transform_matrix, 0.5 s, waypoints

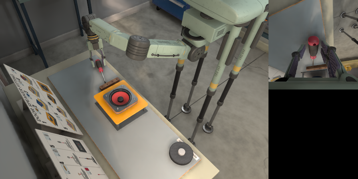R 624 -337 36, 9 29 -95, -95 30 0, 50. Base. Camera 1057 568 921, -40 -52 -75, -79 61 0
matrix: -0.291 -0.952 0.091 0.624 -0.906 0.305 0.293 -0.337 -0.307 0.003 -0.952 0.036; gripper: 0.050
base: 0.000 0.000 0.000

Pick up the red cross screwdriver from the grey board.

gripper: 0.028
